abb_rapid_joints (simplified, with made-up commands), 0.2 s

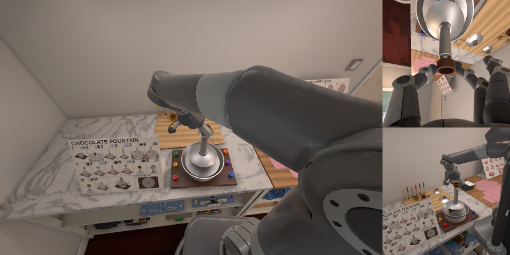R joints -31 -4 7 116 -60 87 -6, 455 121 344, 31 -45 -84, 86 51 4, 40, tips 0 -33 176, 30 94 176, 0 31 178, -30 94 176. Torso joints 770. Base. Camera 21 160 782, 70 3 -71, 4 -100 0
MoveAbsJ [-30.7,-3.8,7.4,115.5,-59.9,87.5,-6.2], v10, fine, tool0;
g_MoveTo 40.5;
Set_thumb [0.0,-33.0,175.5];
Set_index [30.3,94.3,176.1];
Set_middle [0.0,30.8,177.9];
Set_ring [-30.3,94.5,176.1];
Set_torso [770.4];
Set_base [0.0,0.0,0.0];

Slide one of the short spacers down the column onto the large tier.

MoveAbsJ [-30.6,-3.3,7.4,116.0,-59.4,86.5,-5.6], v40, fine, tool0;
g_MoveTo 25.6;
Set_thumb [0.0,-21.3,172.7];
Set_index [30.3,94.1,176.2];
Set_middle [0.0,11.9,172.0];
Set_ring [-30.3,94.7,175.7];
